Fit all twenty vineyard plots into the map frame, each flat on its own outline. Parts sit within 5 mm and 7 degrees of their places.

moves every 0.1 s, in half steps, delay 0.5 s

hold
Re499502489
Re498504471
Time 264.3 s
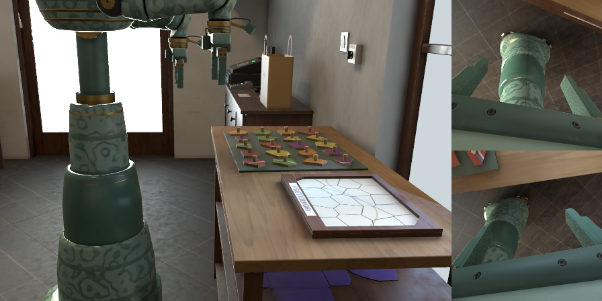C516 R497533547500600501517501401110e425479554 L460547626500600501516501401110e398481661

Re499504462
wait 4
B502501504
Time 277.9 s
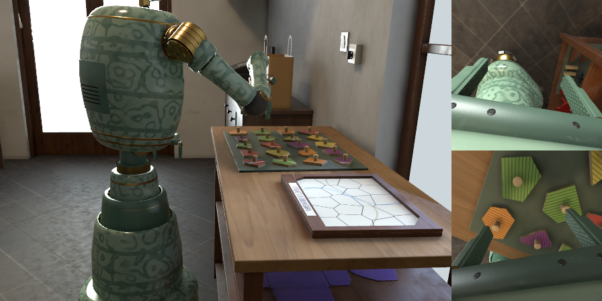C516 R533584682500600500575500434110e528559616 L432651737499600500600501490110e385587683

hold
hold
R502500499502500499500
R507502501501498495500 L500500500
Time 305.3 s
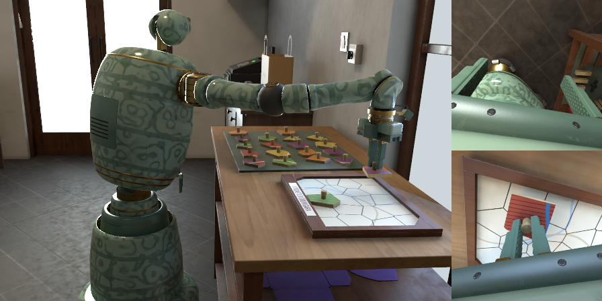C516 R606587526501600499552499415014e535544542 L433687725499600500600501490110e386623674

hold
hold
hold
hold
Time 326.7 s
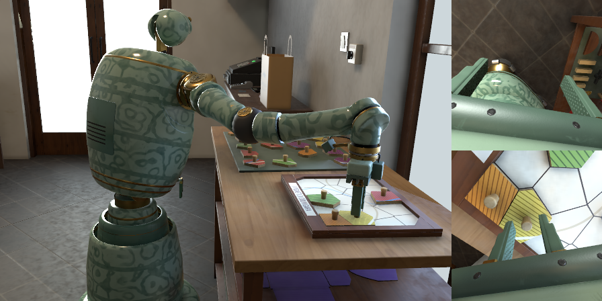C516 R581597478501600499543500590036e518556513 L435687711499600500600501490110e388623658

R474500632503496501500e464490489
R473502635e480488493
R474500632503498501500e494484497
R474500632504498502500e504484500
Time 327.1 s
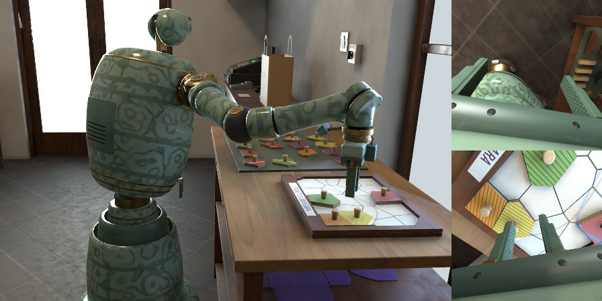C516 R579590490501600499542501591036e510555510 L435687711499600500600501490110e388622658

R473500635504496502500e518482503
R476500636503496501500e533480509
R475500634e545478514
R473500635503498501500e558482520
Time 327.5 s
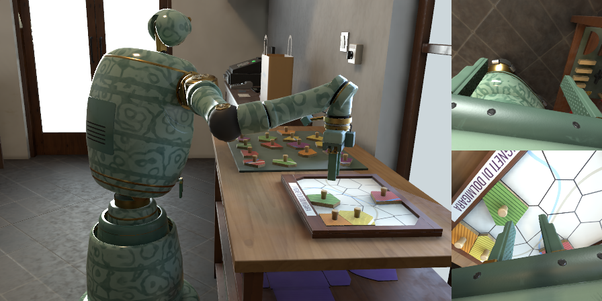C516 R573590517502600498540501592036e502553507 L435687711499600500600501490110e388622658

R473500635501496502500e571482528
R475500634501496502500e581484537
R476500636503496501500e590490550
R475500634e595496561
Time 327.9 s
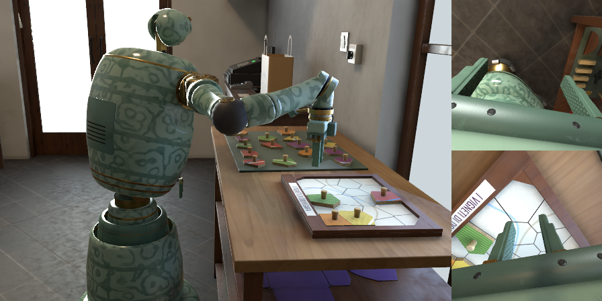C516 R568590544501600499538500593036e506549508 L435687711499600500600501490110e388622658

R473500635503498501500
R473500635503496501500
R476500636
R475500634503496501500
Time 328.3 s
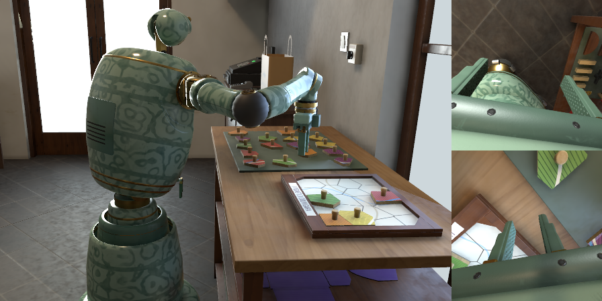C516 R562590572501600499536501593036e520545514 L435687711499600500600501490110e388623658

R475500634
R473502635e564502632
R473506635502498499500e549498635
R474510632502496499500
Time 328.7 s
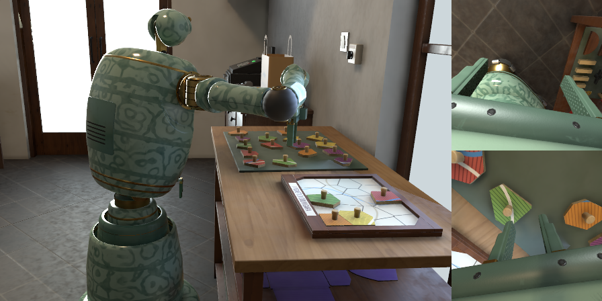C516 R557590599501600499534500594036e540544529 L435687711499600500600501490110e388623658

R475512634
R476514624503496501500
R480514606
R484512581502498499500
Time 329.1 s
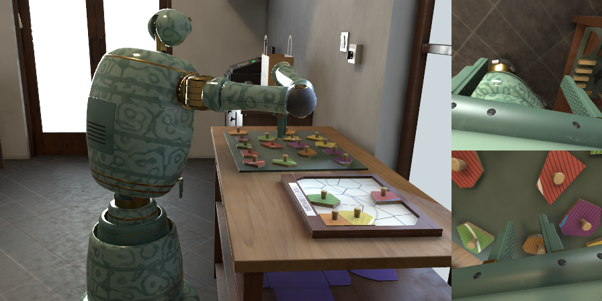C516 R552590627500600500532500595036e557546555 L435687711499600500600501490110e388623658

R491508553
R496504530
R497502511
hold
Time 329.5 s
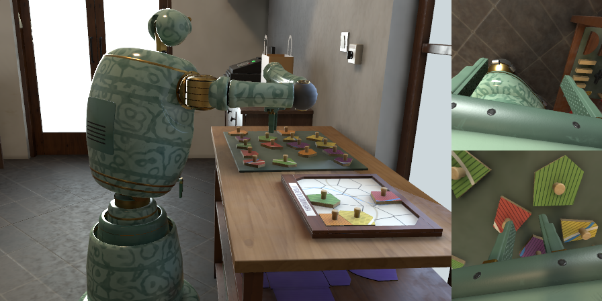C516 R546593654500600500530500595036e562546583 L435688711499600500600501490110e388622658

hold
hold
R500506500
R500514500501500502500
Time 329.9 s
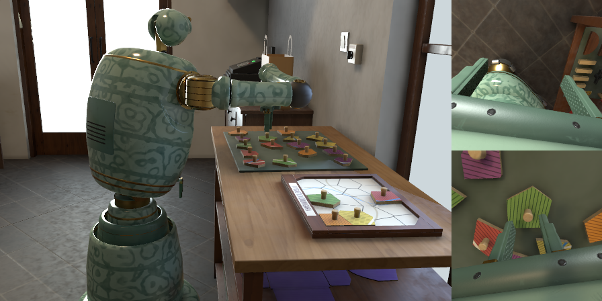C516 R544595666500600500529500596036e561548596 L435687711499600500600501490110e388622658

R500524500
R500528500
R497522499
R497514499500500500464
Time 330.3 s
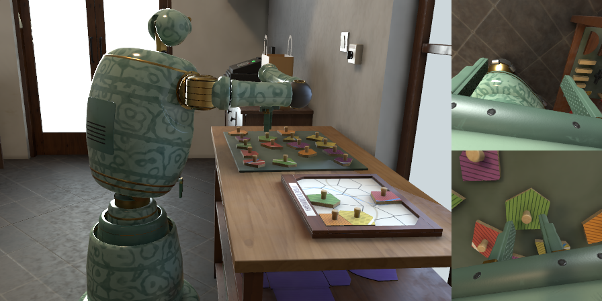C516 R544595666501600500529500596036e561548596 L435687711499600500600501490110e388622658

hold
hold
hold
R500498500
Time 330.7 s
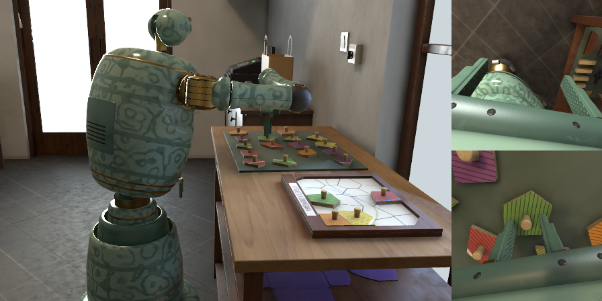C516 R544600667500600501529499596036e561551596 L435687711499600500600501490110e388622658

R500488500
R502472499
R504452491
R507442480500498500500
R516448459500494500500
R527462439500492500500
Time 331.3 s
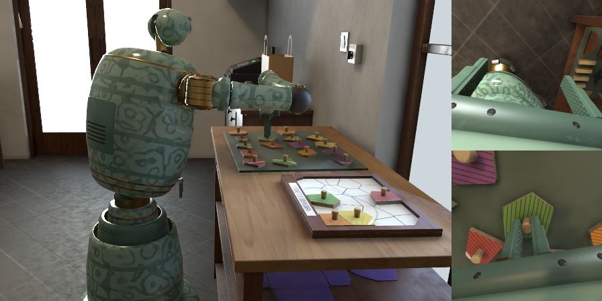C516 R544601667499600501529500596014e561552596 L435687711499600500600501490110e388622658

R539478415500490500500
R547492397498488501500
R549498389498488501500
R550500386497488499500
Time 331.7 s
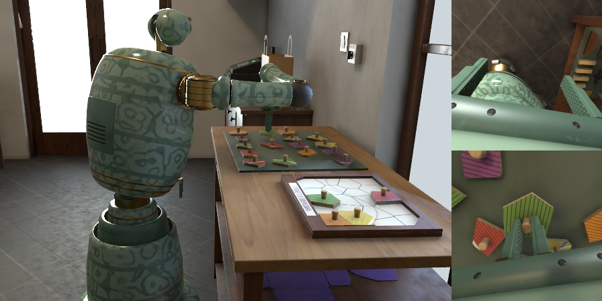C516 R545593665500600501528499596014e561547594 L435687711499600500600501490110e388622658

R550500386497486499500
R550500386497486499500
R552500385500488500500
R550500386500488500500
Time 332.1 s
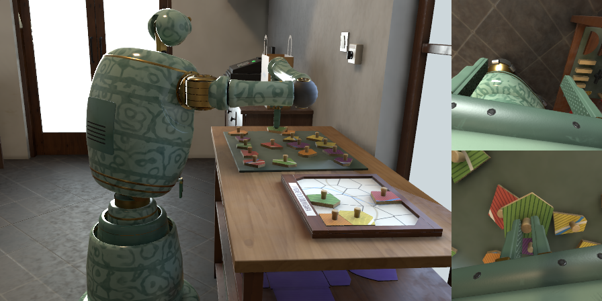C516 R552588648500600501521499598014e561545576 L435687711499600500600501490110e388622658

R550498386499486498500
R551498388497486499500
R553498387498488501500
R550500386500488500500
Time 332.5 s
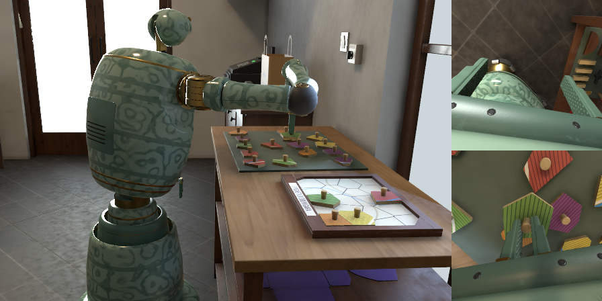C516 R563588625500600500512500599014e556546553 L435687711499600500600501490110e388622658

R550500386499486498500
R550498386499486498500
R549498389499486498500e471500473
R550498391499486498500e477502481
